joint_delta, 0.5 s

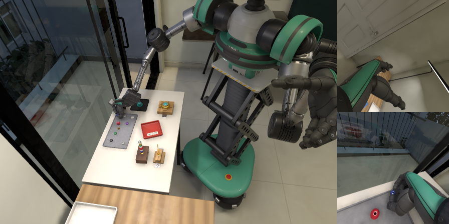R joints 53 41 -79 71 27 -80 142, 544 -362 3, 30 -1 -95, -4 -100 0, 6, tips 17 32 106, 18 63 107, 7 43 74, -10 40 66, -22 39 59. L joints 44 23 24 129 15 -94 105, 476 416 612, 95 -30 6, -30 -90 31, 96, tips 15 12 123, 21 -106 124, 4 -106 125, -13 -107 122, -28 -104 102. Torso joints 349. Camera 821 504 912, -41 -56 -72, -78 62 -4

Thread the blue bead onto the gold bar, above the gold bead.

R499497500496501503500496t500500500i500496500m500500500r500500500l500500499 L500500499499499501500500
